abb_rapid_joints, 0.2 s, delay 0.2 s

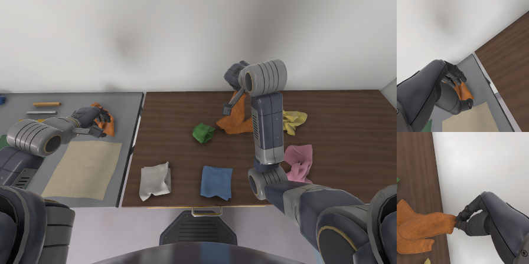R joints -3 35 -12 110 -4 -95 -35, 545 -147 1068, 38 -42 -82, 79 61 5, 0, tips 16 41 125, 22 51 126, 8 51 126, -12 47 122, -28 49 109. L joints 101 62 -96 121 45 -54 25, 435 341 982, 20 0 -98, -98 -2 -20, 40, tips 15 -19 125, 21 -74 125, 4 -74 125, -12 -75 122, -27 -77 109. Torso joints 623. Base. Head 0 57. Camera 102 1 1471, 54 0 -84, 0 -100 0
T_ROB_R: MoveAbsJ [-3.2,35.1,-11.8,110.4,-3.7,-94.7,-34.9], vmax, fine, tool0;
T_ROB_R: g_MoveTo 0.0;
T_ROB_R: Set_thumb [16.1,40.6,125.1];
T_ROB_R: Set_index [22.3,51.5,126.1];
T_ROB_R: Set_middle [8.2,51.1,126.1];
T_ROB_R: Set_ring [-12.5,46.9,121.8];
T_ROB_R: Set_little [-27.8,48.8,108.7];
T_ROB_L: MoveAbsJ [101.2,62.2,-95.8,121.2,44.7,-54.3,24.8], vmax, fine, tool0;
T_ROB_L: g_MoveTo 40.4;
T_ROB_L: Set_thumb [15.1,-19.0,124.5];
T_ROB_L: Set_index [21.2,-74.4,125.4];
T_ROB_L: Set_middle [3.8,-74.4,125.1];
T_ROB_L: Set_ring [-12.3,-74.8,121.6];
T_ROB_L: Set_little [-27.5,-77.2,108.9];
Set_torso [623.3];
Set_base [0.0,0.0,0.0];
Set_head [-0.1,57.4];

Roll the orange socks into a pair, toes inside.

T_ROB_R: MoveAbsJ [-0.5,33.4,-10.4,110.3,-1.5,-92.5,-37.8], vmax, fine, tool0;
T_ROB_R: Set_thumb [20.5,81.8,101.2];
T_ROB_R: Set_index [18.2,27.0,113.9];
T_ROB_R: Set_middle [5.1,39.3,118.7];
T_ROB_R: Set_ring [-12.5,46.4,121.7];
T_ROB_R: Set_little [-27.7,48.8,108.7];
T_ROB_L: g_MoveTo 40.2;
T_ROB_L: Set_thumb [15.3,-18.6,124.1];
T_ROB_L: Set_index [21.3,-74.7,125.5];
T_ROB_L: Set_middle [3.8,-74.7,125.0];
T_ROB_L: Set_ring [-12.3,-74.9,121.6];
T_ROB_L: Set_little [-27.7,-76.7,109.2];
